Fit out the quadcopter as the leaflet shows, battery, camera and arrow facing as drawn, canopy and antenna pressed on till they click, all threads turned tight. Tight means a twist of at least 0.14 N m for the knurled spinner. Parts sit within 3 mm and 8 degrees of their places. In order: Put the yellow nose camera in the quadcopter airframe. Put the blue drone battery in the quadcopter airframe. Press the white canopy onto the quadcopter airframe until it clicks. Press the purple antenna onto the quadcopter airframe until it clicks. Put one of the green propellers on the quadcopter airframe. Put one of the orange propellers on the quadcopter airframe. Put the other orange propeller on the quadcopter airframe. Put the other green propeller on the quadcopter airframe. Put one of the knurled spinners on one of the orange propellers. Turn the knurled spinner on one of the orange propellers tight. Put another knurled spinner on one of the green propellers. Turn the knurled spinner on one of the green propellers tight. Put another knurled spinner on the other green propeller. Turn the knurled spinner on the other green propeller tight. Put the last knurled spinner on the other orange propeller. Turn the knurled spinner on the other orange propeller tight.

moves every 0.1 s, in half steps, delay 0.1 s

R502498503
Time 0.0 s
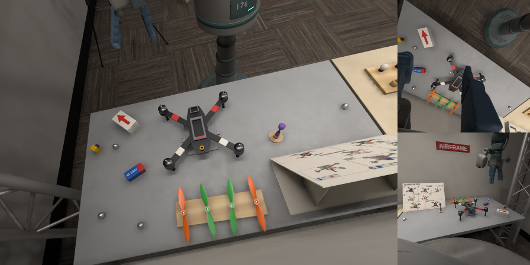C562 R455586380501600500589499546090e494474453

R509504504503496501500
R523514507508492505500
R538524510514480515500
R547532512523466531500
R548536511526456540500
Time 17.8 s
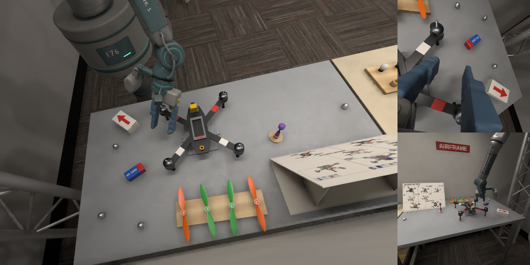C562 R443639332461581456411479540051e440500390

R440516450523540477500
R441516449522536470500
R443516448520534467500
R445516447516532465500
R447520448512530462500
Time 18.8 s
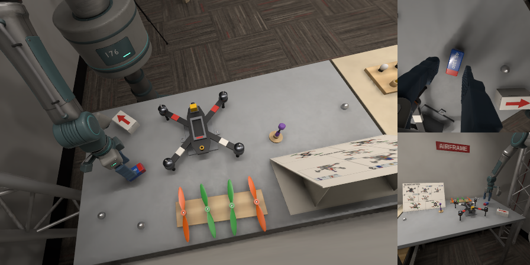C562 R416653304498600500441499581051e403514362

R500518500
R502506503500500500500
R500500504
hold
hold
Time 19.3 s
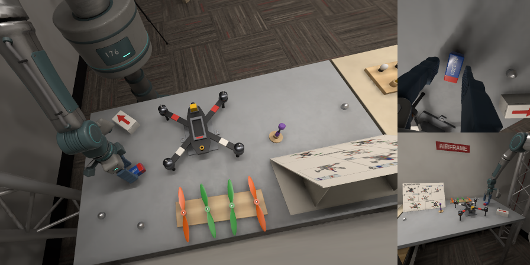C562 R415659304500600500443500582051e402518361

hold
hold
R502496503
hold
R502496503
R502498503
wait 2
R507506503
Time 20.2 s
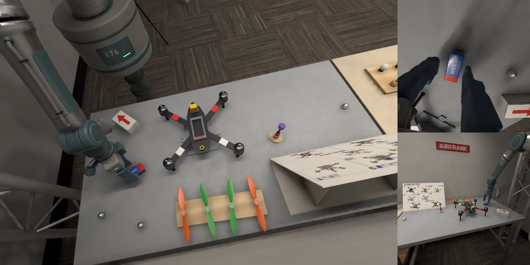C562 R416659304500600500443500582051e402518361

R512516504501502497500
R509522504
R504522502500500500500
R501520502
R501516502
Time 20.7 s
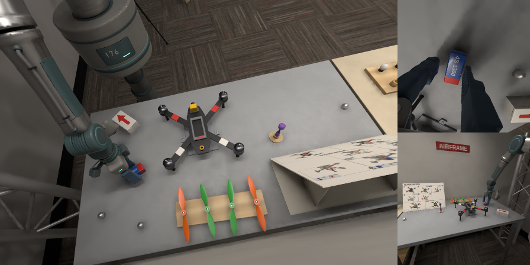C562 R417663304501600501443500582051e403522359

R502508499
R503500498
R504498500
hold
hold
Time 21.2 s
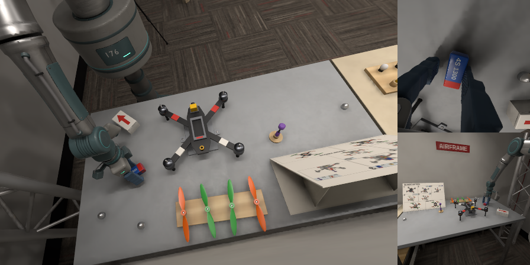C562 R418666304501600501443500582051e404525359

R499496503500500500460
R499496503500500500460
R499498503500500500460
R501498502
R501498502500500500467
hold
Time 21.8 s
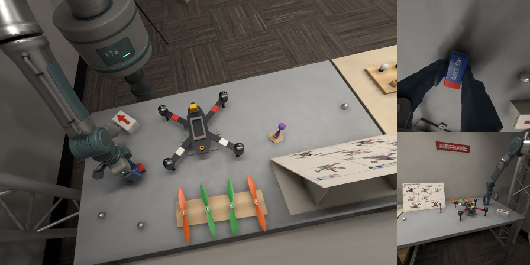C562 R418666304501600501443499582033e404525359

hold
hold
R502478503
R503454505500506500500
R515426510500520500500
R529408517500538500500
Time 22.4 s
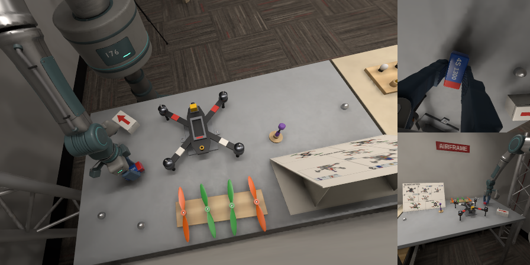C562 R418660304501600501446500584033e404521360

R548404525500554500500
R563412532500566500500
R577426538500570500500
R584436543500572500500
R590446544501572497500
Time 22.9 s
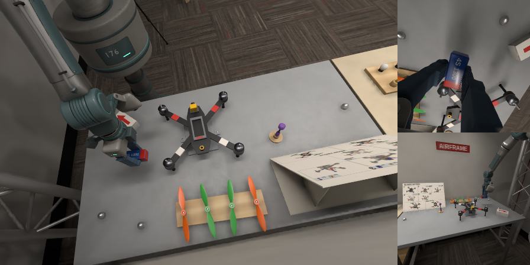C562 R434638312500600500500500600033e410503370

R593456547501572497500
R595466550502572499500
R598476551500572500500
R600484550499572498500
R600492550499570498500
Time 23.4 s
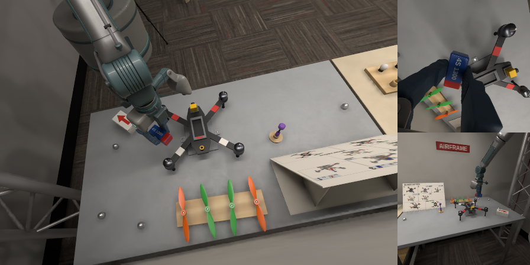C562 R460629324499600500563501577033e424496381

R597502549501570497500
R592514548501570497500
R577532538501560497500
R555548530499544498500
R531554516499526498500
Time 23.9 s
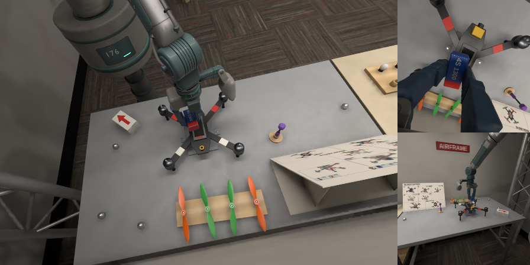C562 R484634336499600500596501527033e438501387

R511548507499512498500
R499534503
R498518501499502498500
R497506499
hold
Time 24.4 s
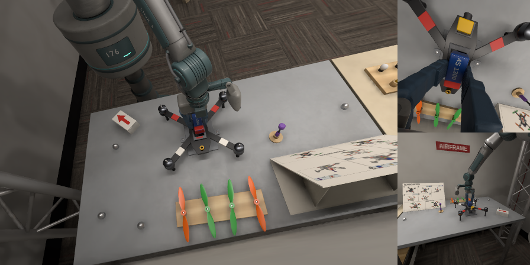C562 R487644338500600500598500518033e443510386

hold
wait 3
R496496500
R493496500
hold
hold
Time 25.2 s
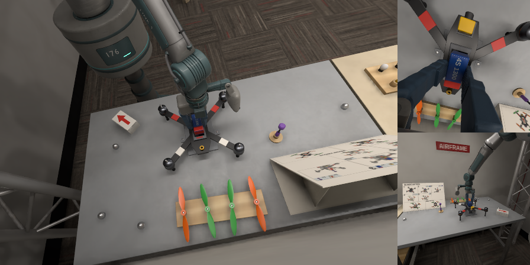C562 R487645337500600500598500518033e443510386

R498496501
hold
R496502500503500498500
R493506500
R493508500503500498500
R496506500
